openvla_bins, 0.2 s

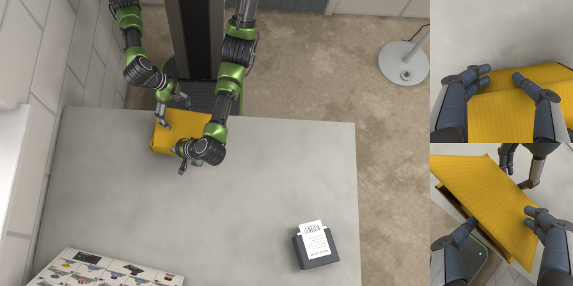R -133 -88 1413, 23 77 59, -75 53 -40, 78, tips 0 -49 146, 12 46 147, -12 47 146. L -96 52 1431, -7 24 97, -93 -38 3, 36, tips 0 27 146, 12 -26 147, -12 -26 146. Base. Camera 1435, -1 -31 -95

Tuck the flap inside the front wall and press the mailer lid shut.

129 125 134 124 123 131 127 128 129 128 128 128 128 128 128 128 128 128 128 128 128 128 74 128 128 128 128 128 128 128 128 128 128 128 128
